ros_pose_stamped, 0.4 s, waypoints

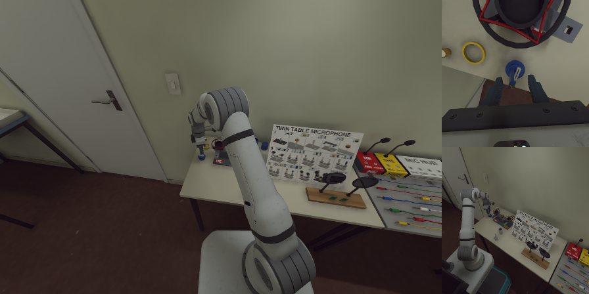R 611 272 84, 0 0 -100, -96 -27 0, 44. Base. Camera 4 151 739, 69 0 -72, 1 -100 0
pose: {position: {x: 0.6107, y: 0.2723, z: 0.0843}, orientation: {x: -0.796, y: 0.605, z: 0.000, w: 0.001}}
gripper: {position: 0.0444}
base: {forward: 0.0000, left: 0.0000, turn_left: 0.000}

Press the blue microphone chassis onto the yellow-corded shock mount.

pose: {position: {x: 0.6110, y: 0.2724, z: 0.0340}, orientation: {x: -0.797, y: 0.604, z: -0.001, w: 0.001}}
gripper: {position: 0.0435}
base: {forward: 0.0010, left: 0.0000, turn_left: -0.001}
